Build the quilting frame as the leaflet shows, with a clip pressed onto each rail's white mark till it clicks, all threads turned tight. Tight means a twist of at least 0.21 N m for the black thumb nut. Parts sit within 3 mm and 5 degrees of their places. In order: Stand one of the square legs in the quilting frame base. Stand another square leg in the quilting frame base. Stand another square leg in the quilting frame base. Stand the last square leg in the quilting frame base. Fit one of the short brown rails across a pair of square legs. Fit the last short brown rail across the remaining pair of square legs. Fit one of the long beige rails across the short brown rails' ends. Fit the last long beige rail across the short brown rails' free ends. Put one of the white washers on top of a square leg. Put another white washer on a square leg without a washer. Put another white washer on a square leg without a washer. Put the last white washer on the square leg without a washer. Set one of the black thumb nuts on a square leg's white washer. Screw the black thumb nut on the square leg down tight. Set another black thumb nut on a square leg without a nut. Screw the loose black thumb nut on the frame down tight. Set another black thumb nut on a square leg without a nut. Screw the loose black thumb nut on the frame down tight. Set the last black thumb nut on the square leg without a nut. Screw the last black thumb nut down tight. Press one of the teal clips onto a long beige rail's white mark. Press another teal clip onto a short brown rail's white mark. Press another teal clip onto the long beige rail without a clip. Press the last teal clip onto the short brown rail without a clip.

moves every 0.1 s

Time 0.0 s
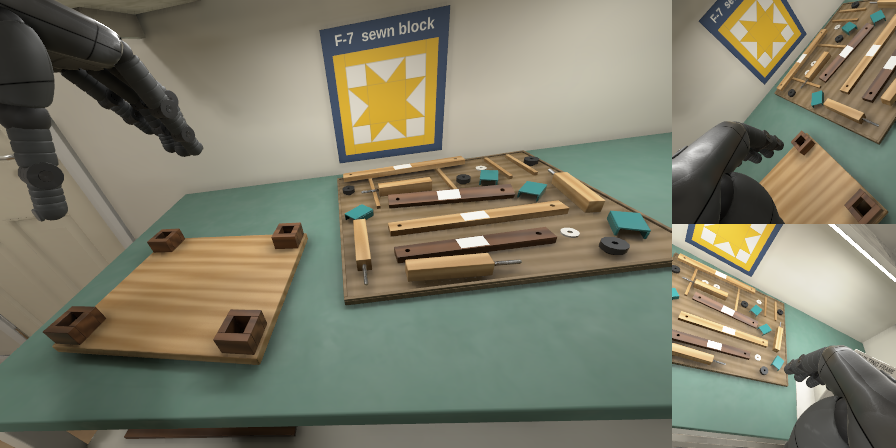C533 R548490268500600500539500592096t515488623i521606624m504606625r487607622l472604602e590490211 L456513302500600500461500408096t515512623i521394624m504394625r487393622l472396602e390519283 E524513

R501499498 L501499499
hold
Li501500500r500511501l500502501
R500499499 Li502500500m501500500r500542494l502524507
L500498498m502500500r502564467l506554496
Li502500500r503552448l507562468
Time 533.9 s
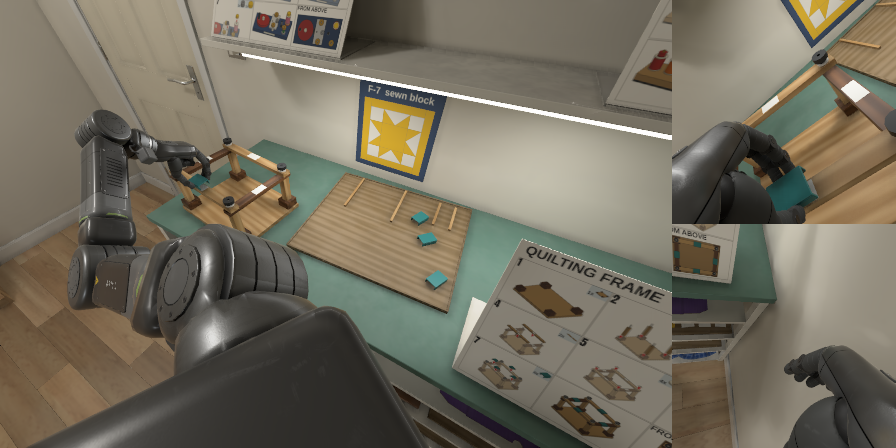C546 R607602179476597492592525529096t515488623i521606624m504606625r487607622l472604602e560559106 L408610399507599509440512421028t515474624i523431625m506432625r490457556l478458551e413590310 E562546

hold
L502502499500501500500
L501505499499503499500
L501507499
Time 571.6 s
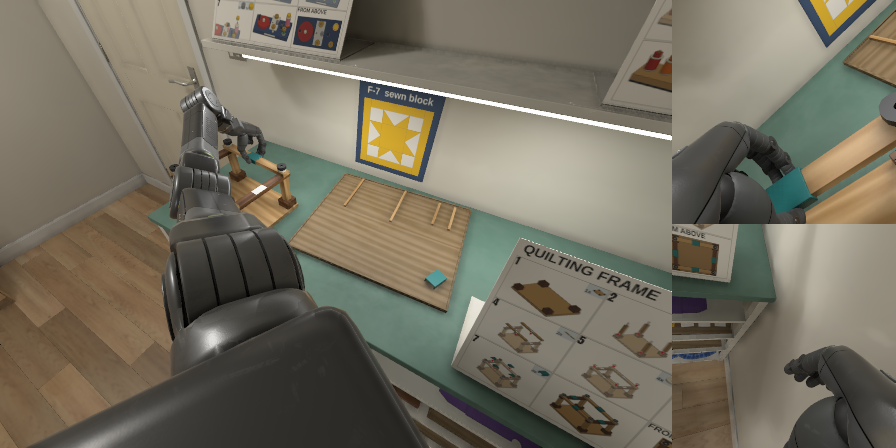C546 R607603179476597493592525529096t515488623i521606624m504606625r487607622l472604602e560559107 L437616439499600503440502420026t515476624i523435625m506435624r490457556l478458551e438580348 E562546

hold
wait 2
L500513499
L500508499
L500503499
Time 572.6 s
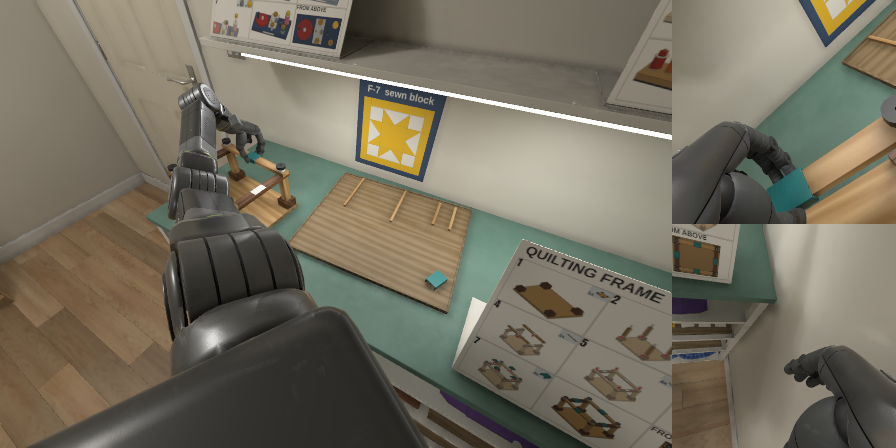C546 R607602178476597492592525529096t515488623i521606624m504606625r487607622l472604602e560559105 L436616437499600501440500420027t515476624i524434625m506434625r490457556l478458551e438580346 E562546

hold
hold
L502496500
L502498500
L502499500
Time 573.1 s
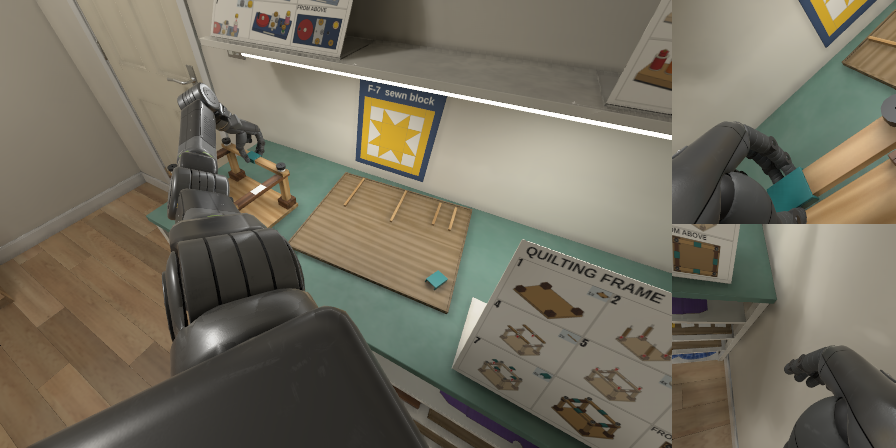C546 R607602178476597492592525529096t515488623i521606624m504606625r487607622l472604602e560559105 L436615437499600502440501420027t516476624i524434625m507434625r490457556l478458551e438580346 E562546

L502501500
hold
Lt502469489i498515495
hold
L501499499
hold
Lt501484496i499508498m499507497
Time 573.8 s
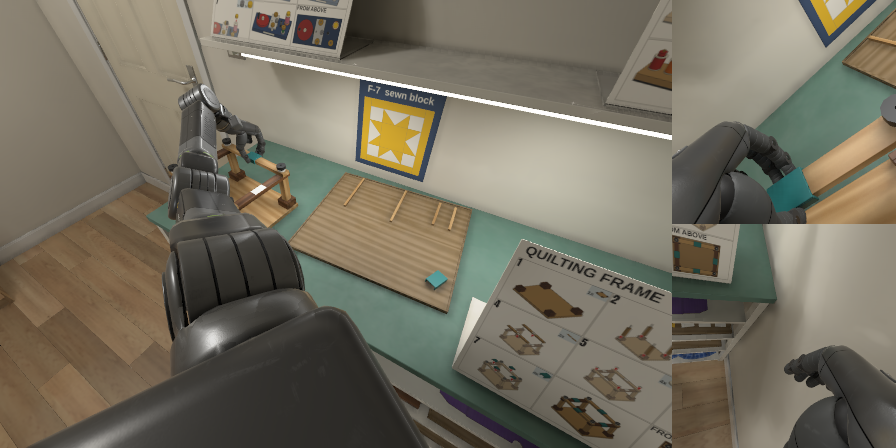C546 R607602178476597492592526529096t515488623i521606624m504606625r487607622l472604602e560559105 L436616437499600502440501420027t515476624i524434625m506434625r490457556l478458551e438580346 E562546

Lt501500500i500501500m500501500
Lt500501500i500499500m500499500
Lt500501500i500498500m500499500
Lt500501500i500498500m500498500
Lt500502500i500497500m500497500
Lt500506500i500492500m500492500r500501502l501502502
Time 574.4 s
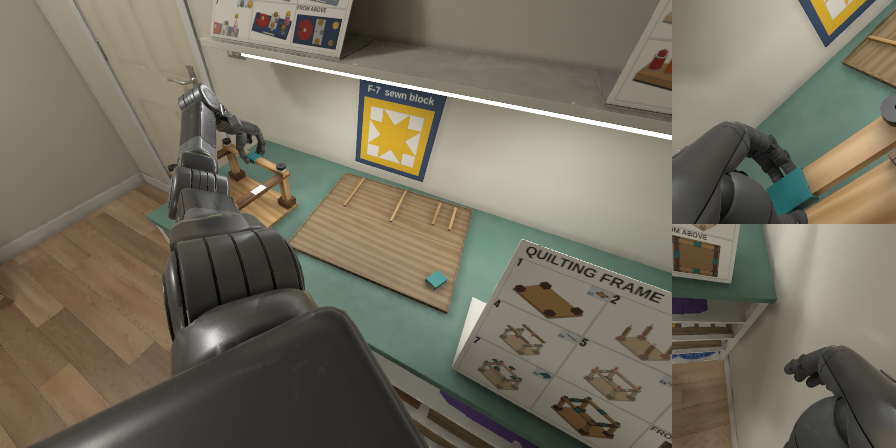C546 R607602178476597492592525529096t515488623i521606624m504606625r487607622l472604602e560559105 L436616437499600502440501420033t515479624i524431626m506431625r490457556l478458551e438580346 E562546

Lt500504500r500502506l500501503
Lt500502500r500501505l501502506
Lr500501503l500501504
L502493500r500500502
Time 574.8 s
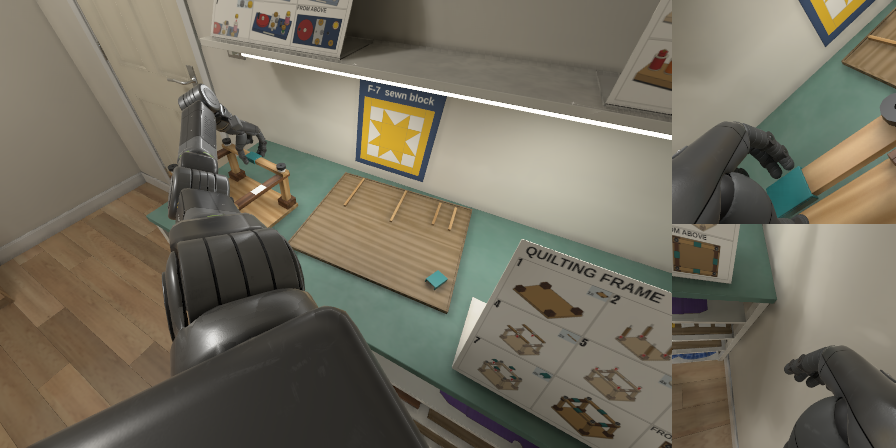C546 R607602178476597492592525529096t515488623i521606624m504606625r487607622l472604602e560559105 L436616437499600501440500420044t515483624i524424626m506424625r490459562l479460556e438580346 E562546

L502484500r500500502l500500502
L508477494500502500500r500500502
L521476485500506500500r500500502
L534481476500510501500r500500502l500500501e494518488
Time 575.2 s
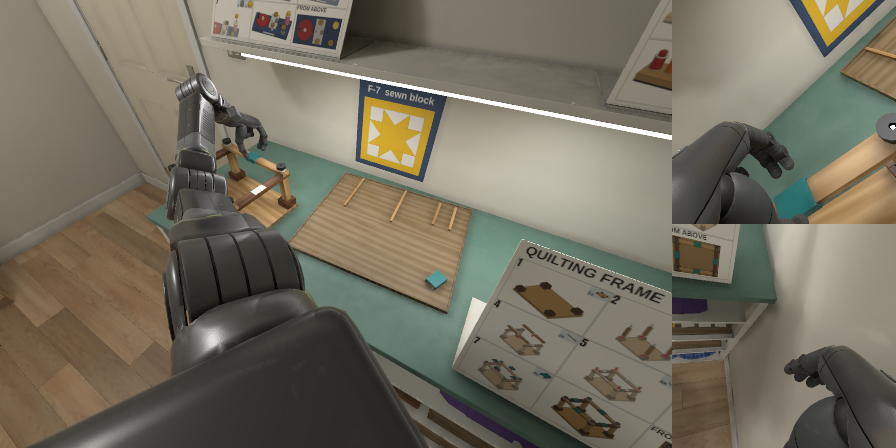C546 R607602178476597492592525529096t515488623i521606624m504606625r487607622l472604602e560559105 L438610436499600502438501421044t515483624i524424626m506424625r490459564l478460558e437581345 E562546

L543485470500513500500l500500501
L547490467499515500500t500499500r500501501
L548493466499516499500r500501501
L549495466499517500500l501501501
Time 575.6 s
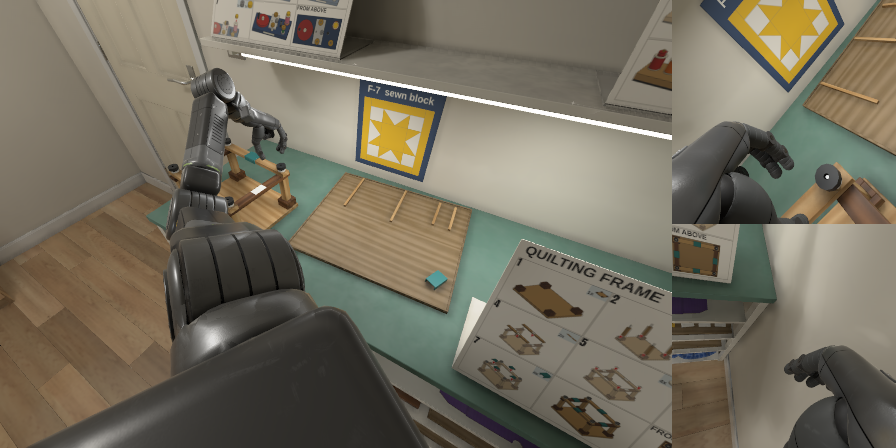C546 R607602178476597492592525529096t515488623i521606624m504606625r487607622l472604602e560559105 L457604422498600502423500436043t515482624i524424626m506424625r490460566l478460559e436589340 E562546

L549496466499518499500
L549497466499519499500
L549498466499520499500
L549499466499521499500
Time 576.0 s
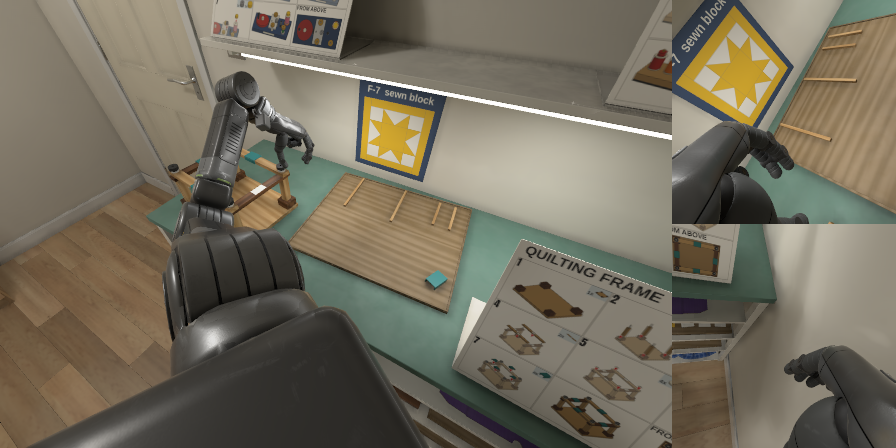C546 R607602178476597492592525529096t515488623i521606624m504606625r487607622l472604602e560559105 L476603409499600502409500458043t515482624i524424626m506424625r490460566l479461560e438595338 E562546

L547500468499520499500e504505499
L547501468499520500500e504502501
L546502469499520500500
L545503469499521499500
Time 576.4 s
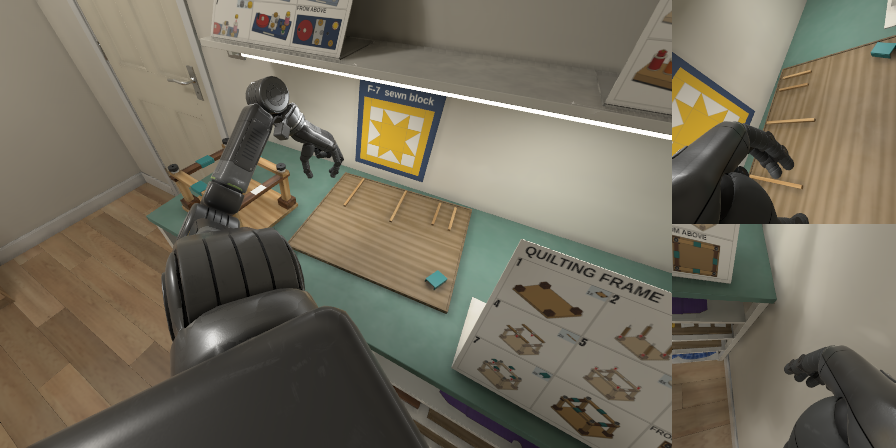C546 R607603178476597492592525529096t515488623i521606624m504606625r487607622l472604602e559559105 L494604396499600502401499484043t515482624i524424626m506424625r490460566l479461560e440596338 E562546

L545504469499521499500
L544504470499520499500
L544505470499520499500
L544506470499520499500
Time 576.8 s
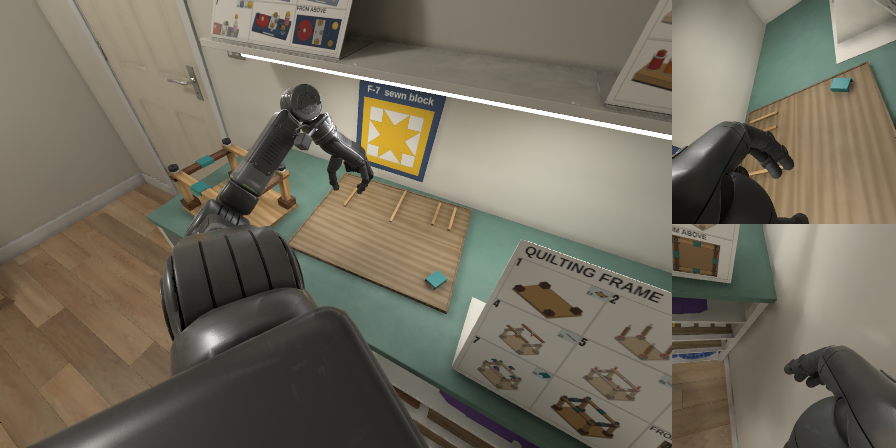C546 R607603178476597492592526529096t515488623i521606624m504606625r487607622l472604602e559559105 L511606383500600501401500512043t515482624i524424626m506424625r490460566l479461560e444596340 E562546

L545507470500520499500
L545508470500520500500
L546511469499520500500
L546512469499520499500
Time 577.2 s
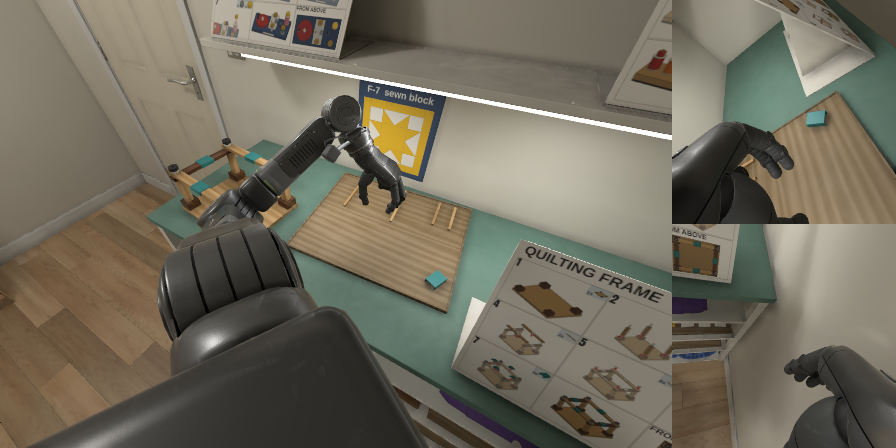C546 R607603178476597492592525529096t515488623i521606624m504606625r487607622l472604602e559559105 L528609370499600501408499540043t515482624i524424626m506424625r490460566l479461560e450594345 E562546

L546515469499520499500
L546517469500519499500
L545520470500518499500
L544523470499517499500
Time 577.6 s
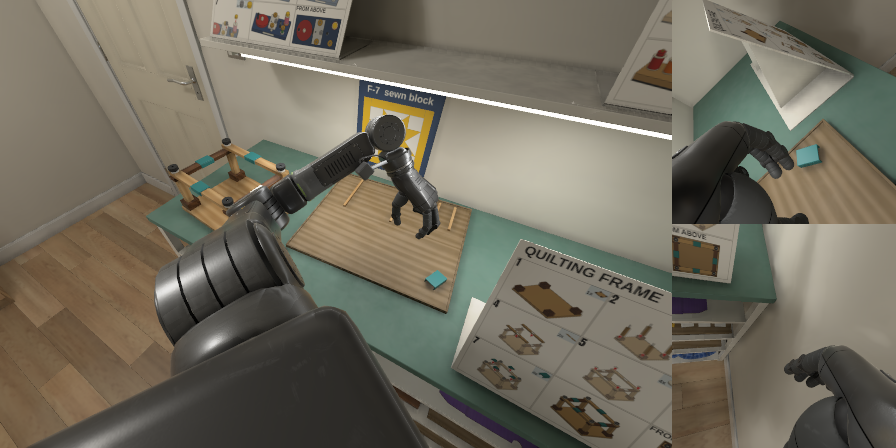C546 R607603178476597492592526529096t515488623i521606624m504606625r487607622l472604602e559559105 L546616357500600501422499563043t515482624i524424626m506424625r490460566l479461560e464596349 E562546

L543528471499517500500
L538532475500515500500
L532537479500514499500
L522538484500511499500
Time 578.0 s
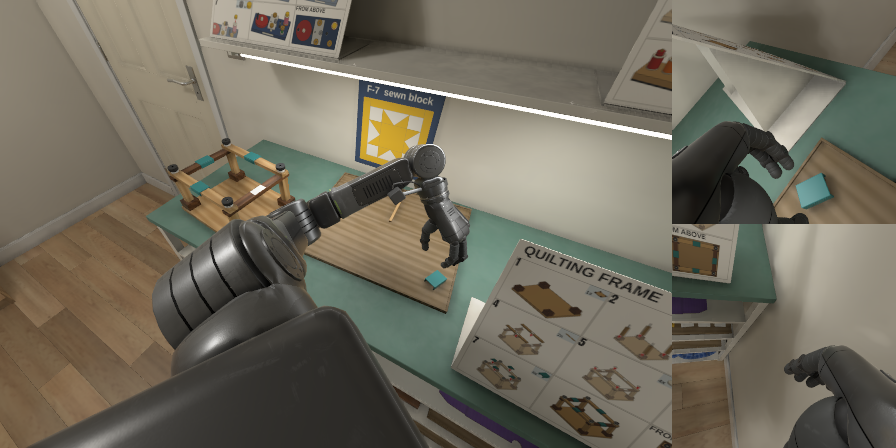C546 R606603178476597492592526529096t515488623i521606624m504606625r487607622l472604602e559559105 L561629347500600500438500578043t515482624i524424626m506424625r490460566l479461560e479602346 E562546

L513534490500509499500
L505523496500505499500
L501511500
hold
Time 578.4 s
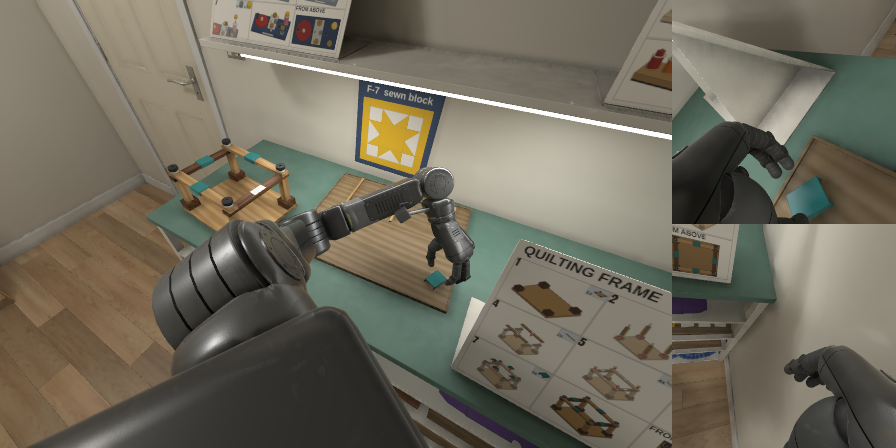C546 R606603178476597493592526529096t515488623i521606624m504606625r487607622l472604602e559559105 L565639344500600500445500583043t515482624i524424626m506424625r490460566l479461560e483605343 E562546

L500499500500500500500
L500499500
hold
Le497493507
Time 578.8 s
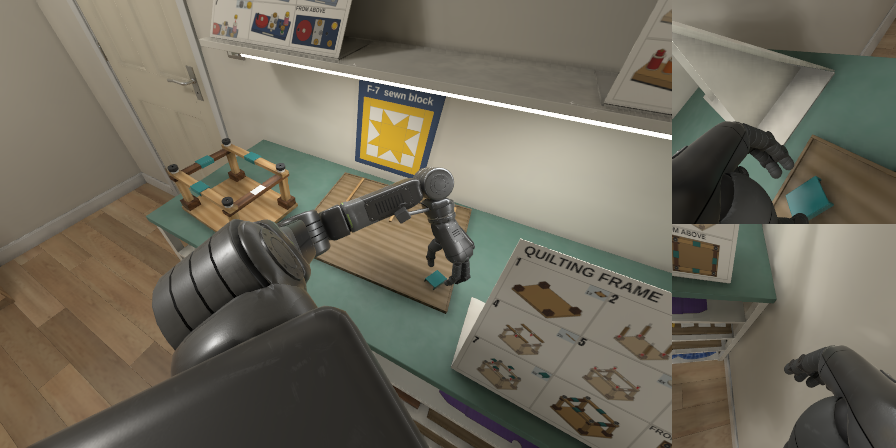C546 R606603178476597493592526529096t515488623i521606624m504606625r487607622l472604602e559559105 L565639344501600500445500583043t515482624i524424626m506424625r490460566l479461560e483605343 E562546

Le493483514
Le491476518
Le492474518
Le493476516
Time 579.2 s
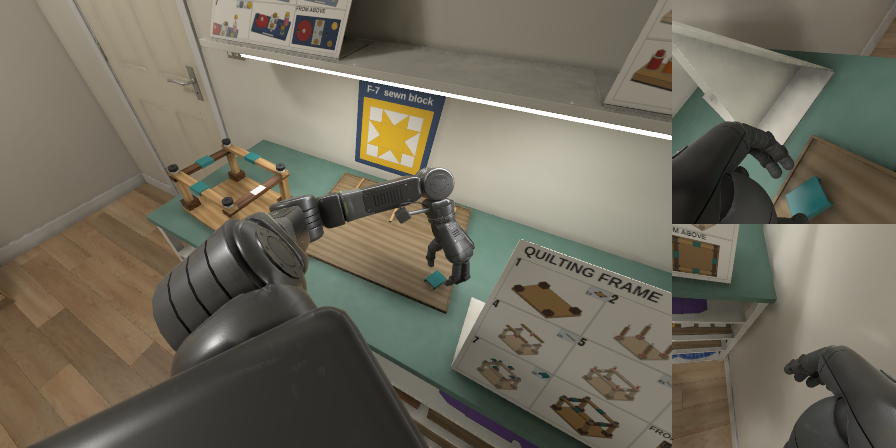C546 R606603178476597493592526529096t515488623i521606624m504606625r487607622l472604602e559559105 L565639344500600500445500583043t515482624i524424626m506424625r490460566l479461560e480597349 E562546

Le495476515
Le497476514
Le498476512
Le499477511
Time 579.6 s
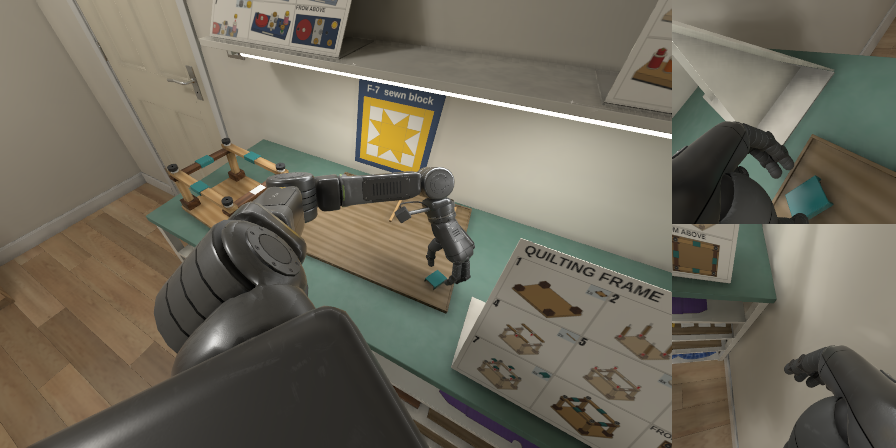C546 R606602178476597493592526529096t515488623i521606624m504606625r487607622l472604602e559559105 L565639344500600500445500583043t515482624i524424626m506424625r490460566l479461560e479587355 E562546

Le500476510
hold
hold
hold
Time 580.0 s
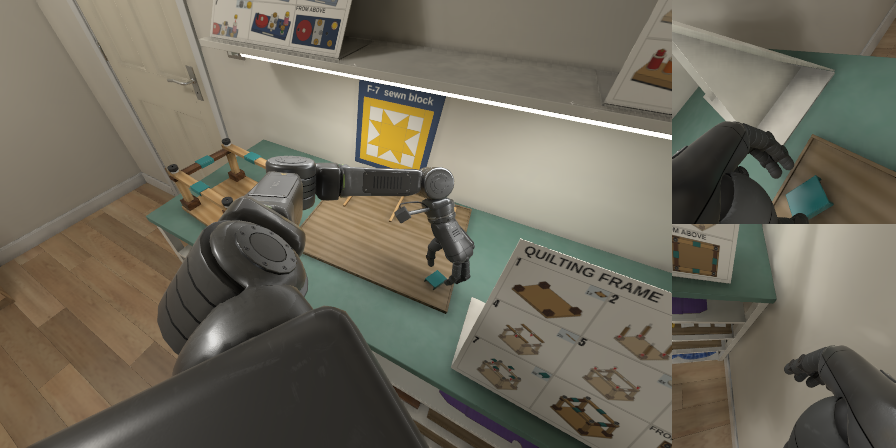C546 R606603178476597493592526529096t515488623i521606624m504606625r487607622l472604602e559559105 L565639344500600500445500583043t515482624i524424626m506424625r490460566l479461560e479581357 E562546

Le500497501
hold
hold
L499507500
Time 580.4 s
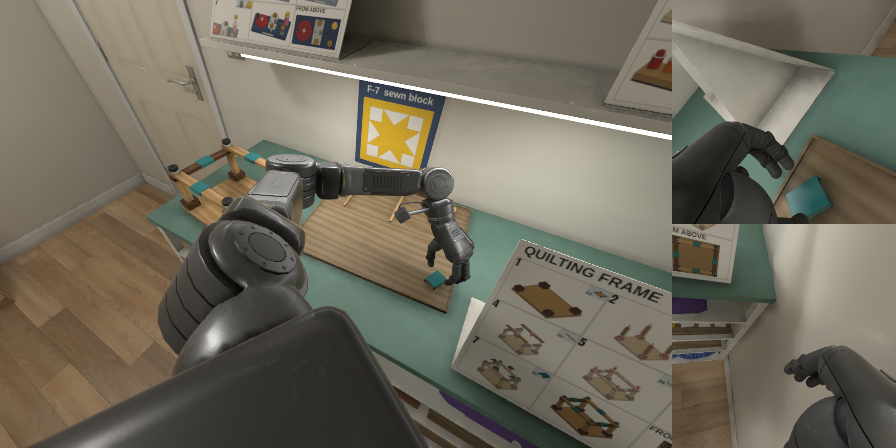C546 R606603178476597493592526529096t515488623i521606624m504606625r487607622l472604602e559559105 L565639344501600500445500583043t515482624i524424626m506424625r490460566l479461560e479581358 E562546

L499514500500500501500
L499517500
L500515501
L500513501
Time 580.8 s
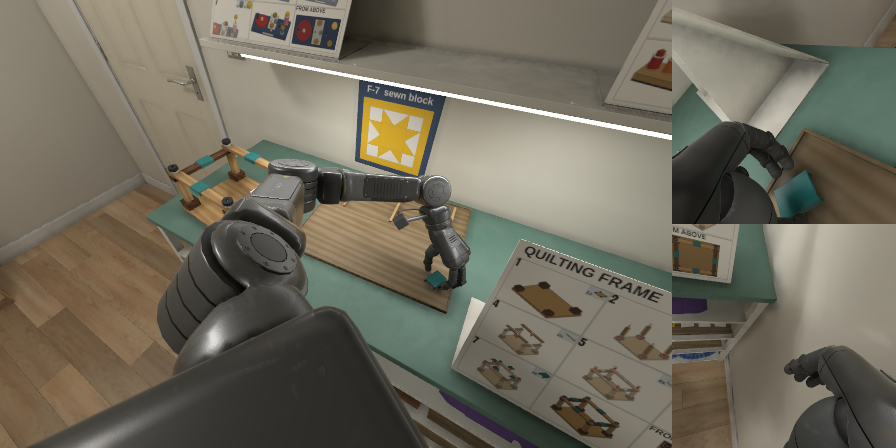C546 R606603178476597493592526529096t515488623i521606624m504606625r487607622l472604602e559559105 L564645344499600500445500583043t515482624i524424626m506424625r490460566l479461560e479583357 E562546

L500510500
hold
hold
hold
hold
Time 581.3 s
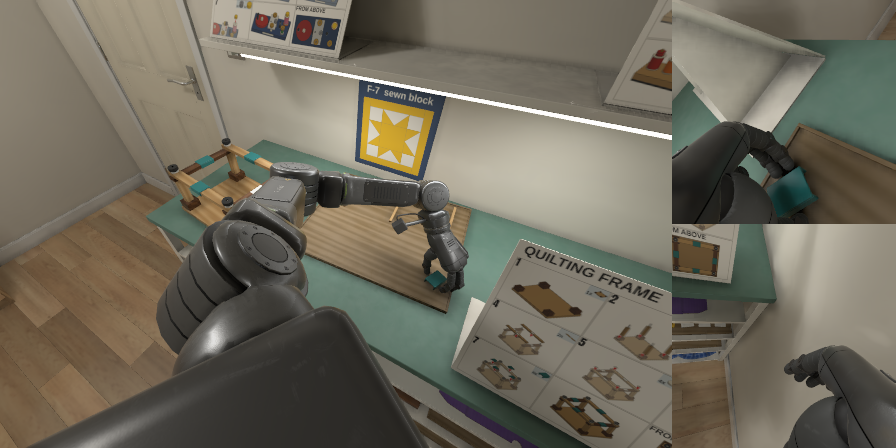C546 R606603178476597493592526529096t515488623i521606624m504606625r487607622l472604602e559559105 L564648344500600500445500583043t515482624i524424626m506424625r490460566l479461560e480584356 E562546

hold
L499500501
hold
L499500501
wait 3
Lt500495500i500506500m500504500
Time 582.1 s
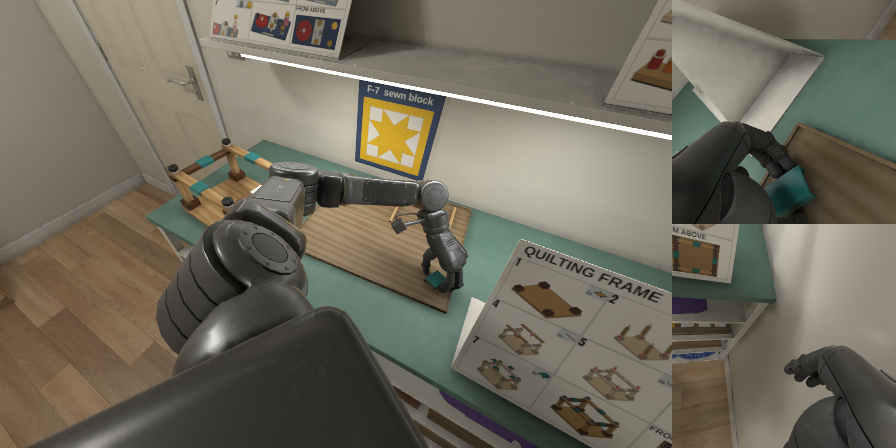C546 R606603178476597493592526529096t515488623i521606624m504606625r487607622l472604602e559559105 L564648344500600500445500583043t515482624i524424626m506424625r490460566l479461560e479584356 E562546

hold
Lt500495500i500506500m500504500
Lt500496500i500506500m500504500
Lt500496500i500506500m500504500
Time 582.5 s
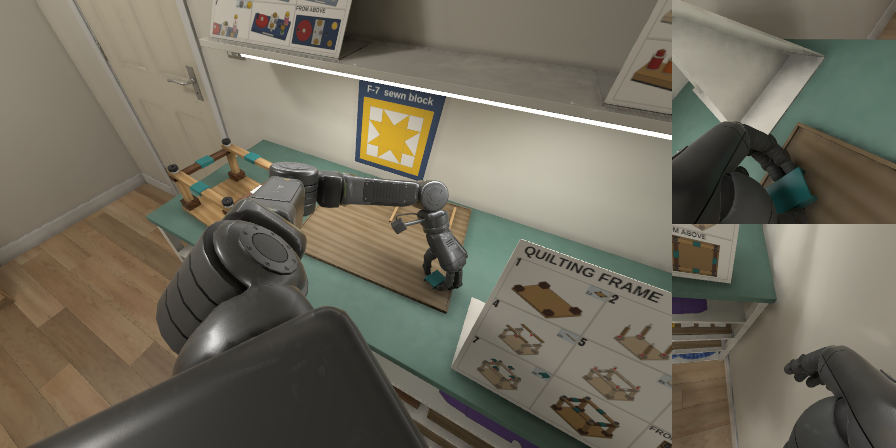C546 R606603178476597493592526529096t515488623i521606624m504606625r487607622l472604602e559559105 L564648344500600500445500583032t515477625i524431626m506429625r490460566l479461560e479584356 E562546

Lt500501500i500501500m500504501
Lm500504500
Lt500495499i499504499m500501500
Lt501487497i499508498m500502498r500499498l500499498
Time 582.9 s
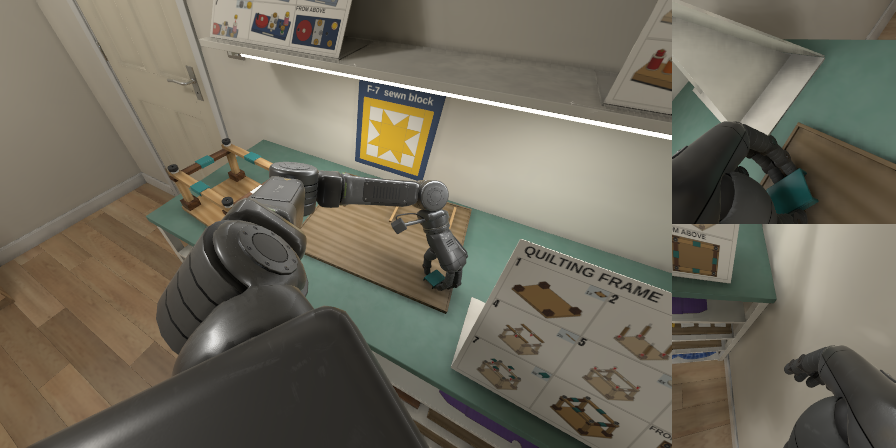C546 R606603178476597493592526529096t515488623i521606624m504606625r487607622l472604602e559559105 L564648344500600500445500583031t515478625i524432626m506432626r490460566l479461560e479584356 E562546

Lt501481496i499510498m500504498r500500497l500500497
L500496500m500506498l501500497
L500488500r500500497l501500497
L500478501500497499500i498510497r500500497
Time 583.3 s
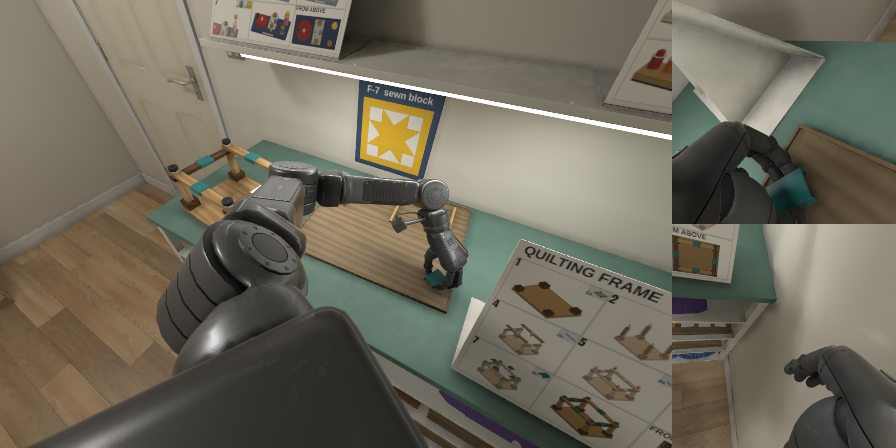C546 R606603178476597493592526529096t515488623i521606624m504606625r487607622l472604602e559559105 L564647344500600500445500583028t515475624i524433626m507431625r490460563l479461557e479583357 E562546

L498470502499493499500m499507497l500500498
L495466505498488498500r500500497l500500498
L492463510497483498500
L488465514497480498500t503484496m500506498r500499497l500499498
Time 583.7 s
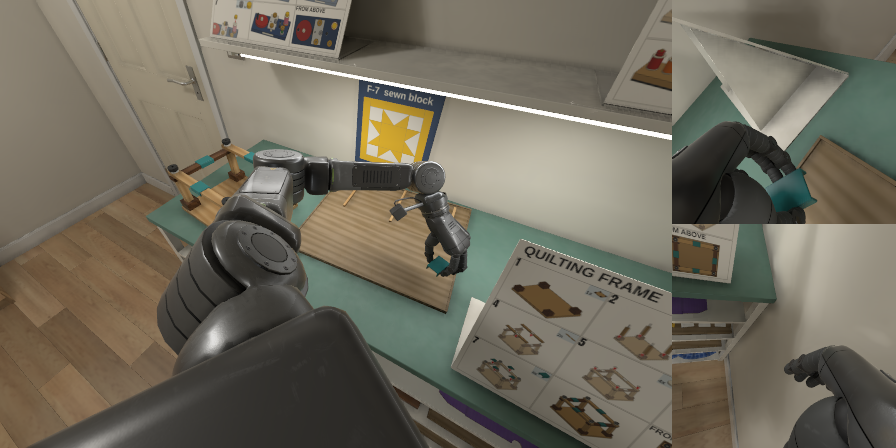C546 R606603178475597493592526529096t515488623i521606624m504606625r487607622l472604602e559559105 L562633346502600498433503574028t514476624i524433626m506432624r491460559l479461554e472577359 E562546

L484468517498480498500
L482474518498480498500
L481477518498480498500r499499498l500499499
L481480518498480498500
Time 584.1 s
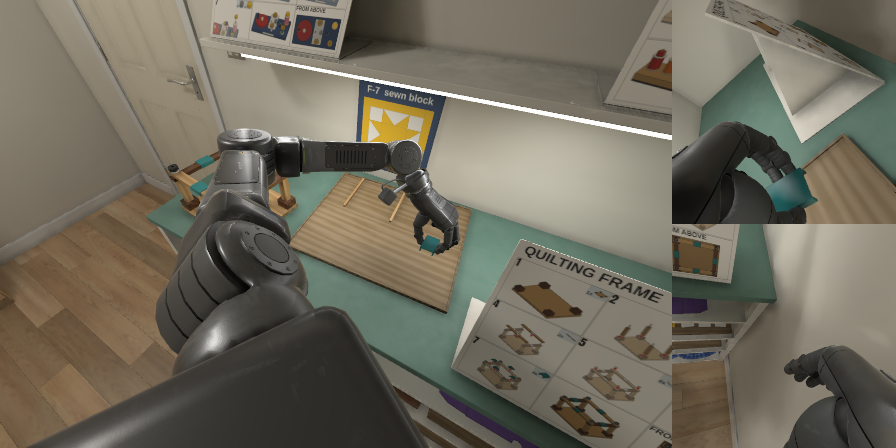C546 R607603178476597493592526529096t515488623i521606624m504606625r487607622l472604602e559559105 L556622353506600497415507552028t515476624i524433626m506432624r490459557l479460552e458567359 E562546

L480482517499480498500
L480485517499480498500
L479486517499480498500t501483496r500498499l500499499
L479488517499480498500
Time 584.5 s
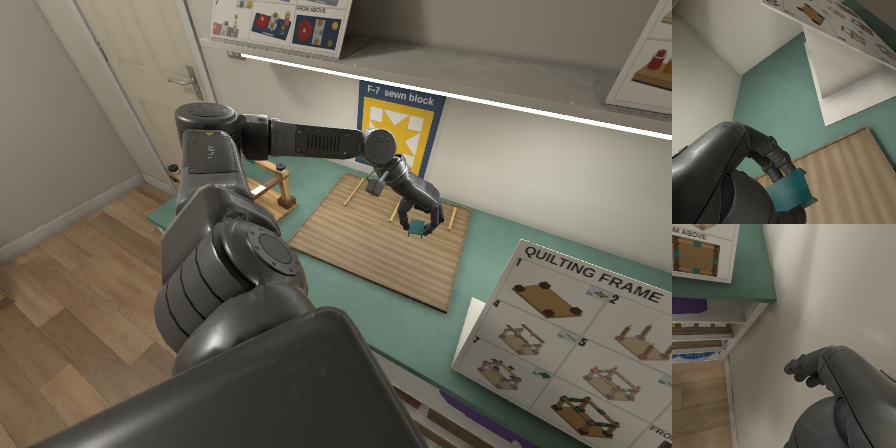C546 R607603178476597493592526529096t515488623i521606624m504606625r487607622l472604602e559559105 L547615360510599497404510526028t515476624i524433626m506432624r490458556l478459551e446555356 E562546

L479488516500479498500
L479490515500480498500e479472487
L479490515500480499500
L479491515500480499500
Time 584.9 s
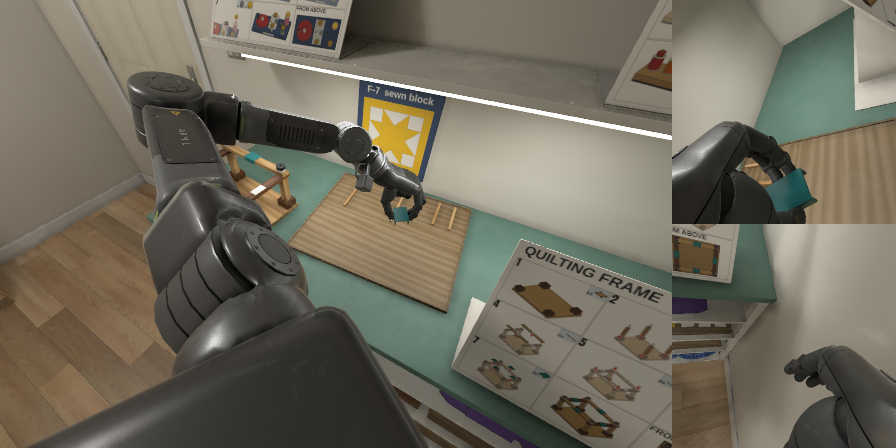C546 R607603178476597493592526529096t515488623i521606624m504606625r487607622l472604602e559559105 L540612366513599500401513501028t515476624i524433626m506432625r490457556l478458551e437543351 E562546

L479493514500480499500
L479493514501480499500
L479493513501480500500
L480493513500479500500
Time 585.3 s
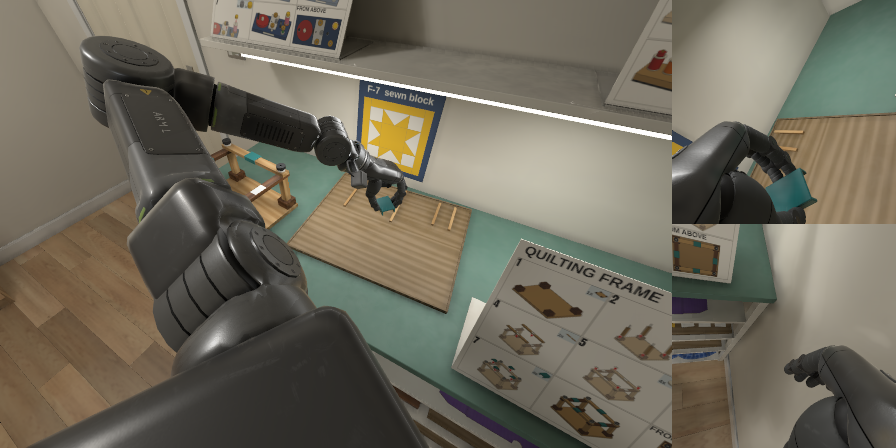C546 R607603178476597492592526529096t515488623i521606624m504606625r487607622l472604602e559559105 L531608372514599504405514473028t515476624i524433626m506432625r490457556l478458551e432531345 E562546

L480495512500479499500
L479495513500479499500
L479495512500479500500
L479495512500479500500
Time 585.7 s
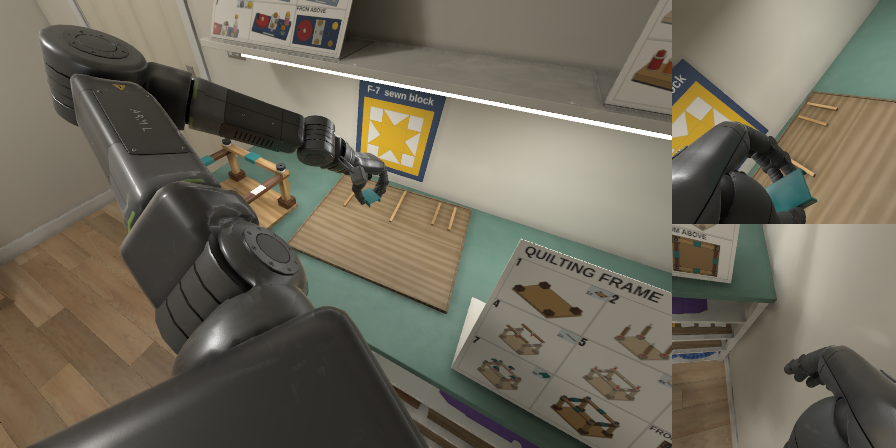C546 R607603178476597493592526529096t515488623i521606624m504606625r487607622l472604602e559559105 L522606377513599508417515447028t515476624i524433626m506432625r490457556l478458551e427529340 E562546

L479496512500480500500
L478497512500480500500
L478498511500480501500
L478497511500479501500
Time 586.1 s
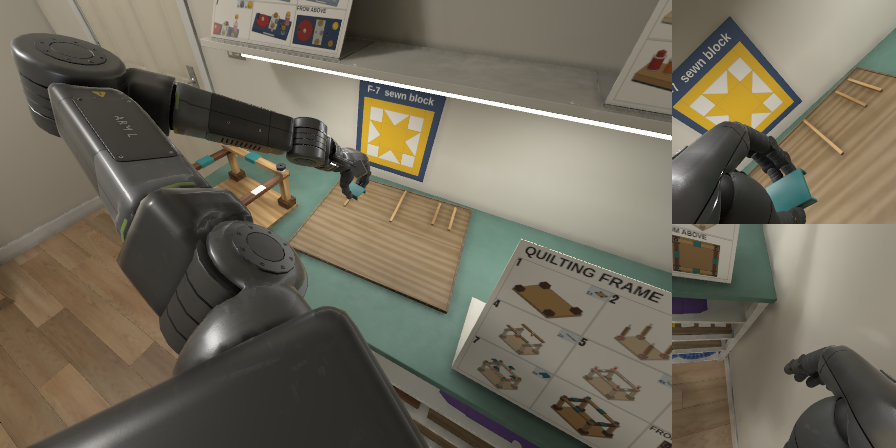C546 R607603178476597493592526529096t515488623i521606624m504606625r487607622l472604602e559559106 L512605383510599512438515423028t515476624i524433626m506432625r490457556l478458551e423530337 E562546

L478497510500480501500
L478498510499480501500
L478498510499480501500
L477498510499479501500e497503497
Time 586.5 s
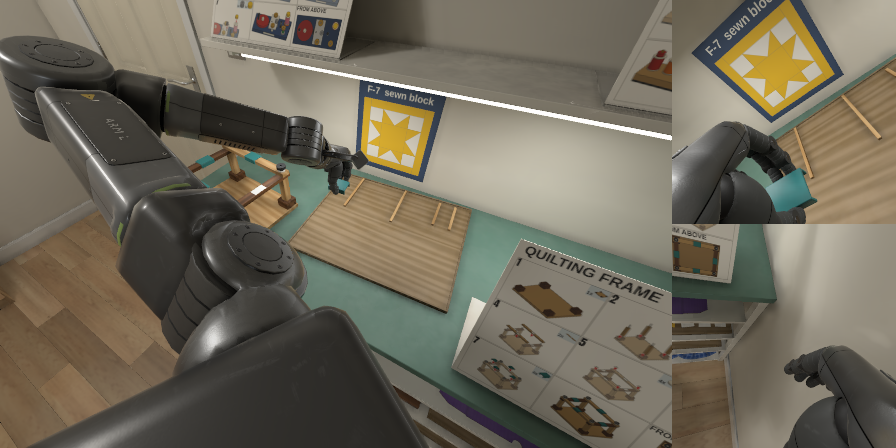C546 R607603178476597493592526529096t515488623i521606624m504606625r487607622l472604602e559559106 L502604387506599513462514409028t515476624i524433626m506432625r490457556l478458551e421530334 E562546

L477499510499480501500
L476499509499480500500
L475499509499479500500
L475500509498479501500
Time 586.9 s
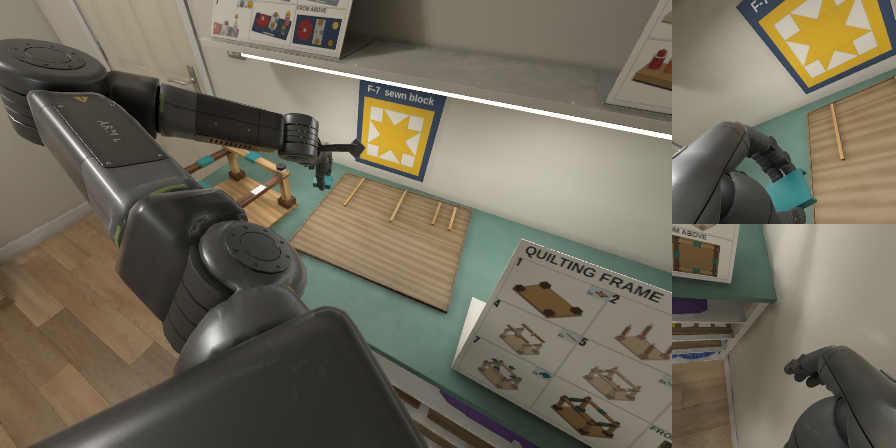C546 R607602178476597493592525529096t515488623i521606624m504606625r487607622l472604602e559559106 L492604390502599513490513401028t515476624i524433626m506432625r490457556l478458551e419530333 E562546

L475500509498480501500
L475500509498480501500
L474501508498480500500
L473501508498479500500
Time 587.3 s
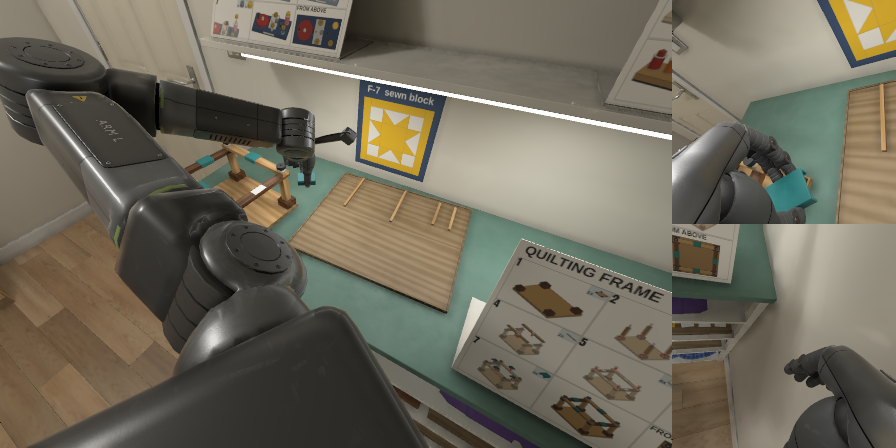C546 R607603178476597493592525529096t515488623i521606624m504606625r487607622l472604602e559559105 L481604394499600510518510402028t515476624i524433626m506432625r490457556l478458551e419530333 E562546

L471502508498479500500
L470502508498480500500
L469503507498480500500t503483496m500505499
L468504506498480499500
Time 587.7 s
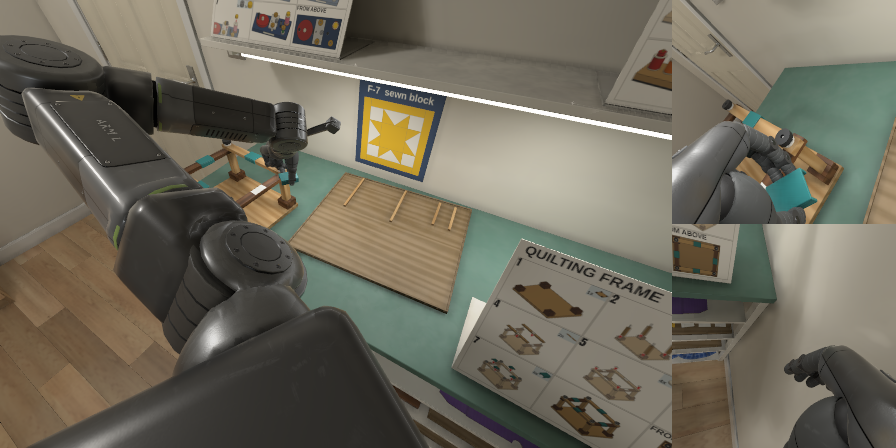C546 R607603178476597493592525529096t515488623i521606624m504606625r487607622l472604602e560559105 L468605397497600506545507411028t515476624i524433626m506432625r490457556l478458551e419529332 E562546

L467505506498480499500
L465507506497480499500
L465509505497480498500
L467512504498481498500e497504498
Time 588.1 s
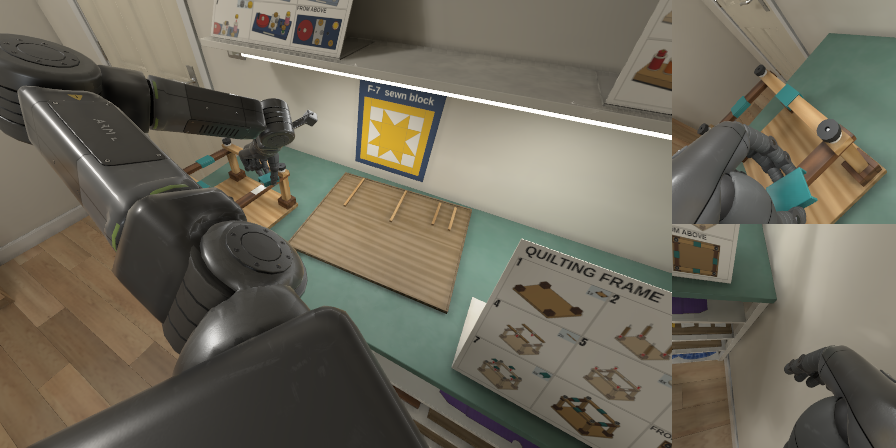C546 R607603178476597493592525529096t515488623i521606624m504606625r487607622l472604602e560559106 L456608399498600502565503424028t515475624i524433626m506432625r490457556l478458551e418529331 E562546

L473515502498484498500
L483513501498490499500
L493507500499495500500
hold
